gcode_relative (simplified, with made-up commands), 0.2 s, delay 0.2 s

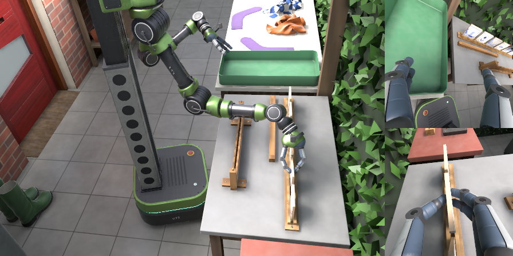R 541 -661 106, -22 -75 -63, -96 29 0, 2, tips 0 -10 144, 12 9 146, -12 9 146. L 429 142 192, 60 -50 -62, -33 -86 38, 126, tips 0 75 145, 12 -74 147, -12 -74 147. Base. Camera 168 -1556 1220, 1 74 -67, 99 -11 -11

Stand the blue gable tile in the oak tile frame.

T1 G91 G1 X-20.8 Y27.6 Z31.9 A0.0 B0.0 C0.0 S0.0
